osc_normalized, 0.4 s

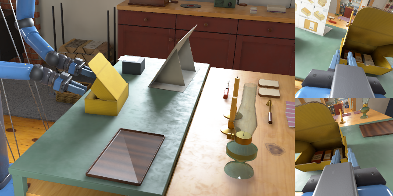R 426 -99 108, 95 1 -30, 1 -100 -1, 26. L 420 111 111, 96 1 -28, 2 -100 5, 26. Base. Camera 981 -1729 819, -14 91 -40, 99 17 3

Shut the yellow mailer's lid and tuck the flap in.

[-0.007, -0.112, 0.053, -0.145, 0.150, 0.207, 0.45, -0.142, -0.001, 0.056, 0.002, 0.019, 0.000, 0.45, 0.000, 0.000, 0.000]
